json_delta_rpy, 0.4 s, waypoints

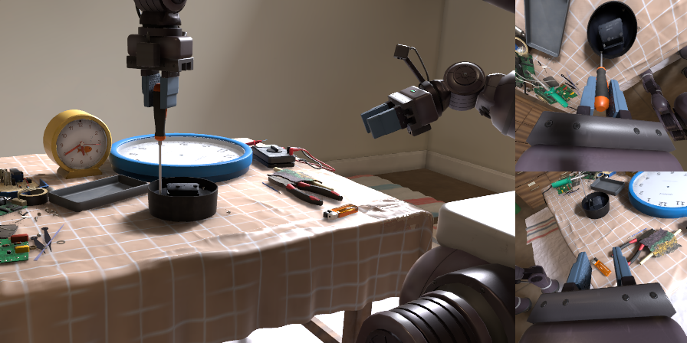R 572 -113 616, 41 81 -42, 89 -45 0, 36. L 692 247 656, -1 0 -100, -78 -62 1, 19. Camera -236 610 812, 83 -50 -27, -50 -86 4

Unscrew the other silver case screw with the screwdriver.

{"right": {"position": {"x": -0.2, "y": 0.2, "z": -0.4}}, "left": {"position": {"x": 0.5, "y": 1.0, "z": -10.6}, "grip": 0.00}}
